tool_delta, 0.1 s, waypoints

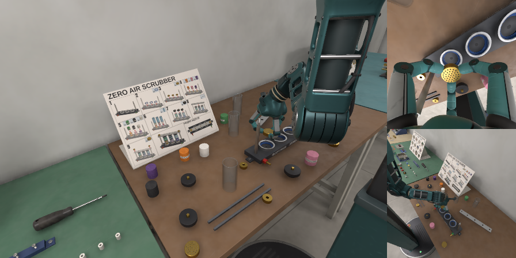R 249 456 651, 0 100 -1, 89 0 -45, 32, tips 0 -25 136, 21 12 136, -21 12 136. Base. Camera 1336, -4 53 84, 100 8 0

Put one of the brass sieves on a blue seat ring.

R500500529500501500485t500508496i488493493m512493493 B500500500
